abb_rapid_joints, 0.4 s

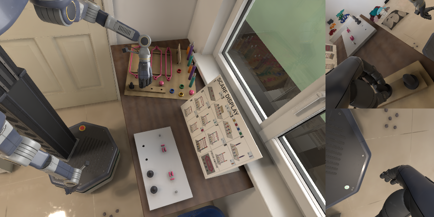R joints 74 0 -70 18 -15 -38 30, 66 -224 464, -81 12 -58, 50 -38 -78, 96, tips 15 -12 123, 21 106 124, 4 106 125, -13 107 122, -28 104 102. L joints 93 57 -107 82 97 -65 -88, 357 334 805, 0 -1 -100, -31 95 0, 10, tips 15 -35 125, 21 -61 125, 3 -59 126, -13 -53 122, -28 -56 110. Torso joints 635. Base. Camera 524 -324 1656, -1 53 -85, 97 21 12
T_ROB_R: MoveAbsJ [74.5,0.3,-70.5,17.7,-14.5,-38.3,29.8], vmax, fine, tool0;
T_ROB_R: g_MoveTo 96.0;
T_ROB_R: Set_thumb [15.0,-12.1,123.1];
T_ROB_R: Set_index [21.1,105.7,124.2];
T_ROB_R: Set_middle [4.0,106.3,125.3];
T_ROB_R: Set_ring [-12.5,106.7,121.6];
T_ROB_R: Set_little [-28.2,104.4,102.2];
T_ROB_L: MoveAbsJ [93.2,56.6,-106.9,82.4,96.8,-65.0,-87.6], vmax, fine, tool0;
T_ROB_L: g_MoveTo 10.2;
T_ROB_L: Set_thumb [15.5,-34.7,124.6];
T_ROB_L: Set_index [20.6,-60.7,125.3];
T_ROB_L: Set_middle [3.3,-58.9,125.5];
T_ROB_L: Set_ring [-12.6,-53.4,121.8];
T_ROB_L: Set_little [-27.7,-55.9,109.6];
Set_torso [635.4];
Set_base [0.0,0.0,0.0];

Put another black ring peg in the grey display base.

T_ROB_R: MoveAbsJ [74.2,0.4,-70.7,17.7,-14.1,-38.3,29.9], vmax, fine, tool0;
T_ROB_R: Set_thumb [14.9,-12.0,123.1];
T_ROB_L: MoveAbsJ [91.3,58.0,-106.3,88.0,95.5,-64.1,-80.2], vmax, fine, tool0;
T_ROB_L: g_MoveTo 0.0;
T_ROB_L: Set_thumb [15.9,-43.6,121.5];
T_ROB_L: Set_index [20.3,-55.5,123.6];
T_ROB_L: Set_middle [3.7,-55.1,123.9];
T_ROB_L: Set_little [-27.7,-56.0,109.5];
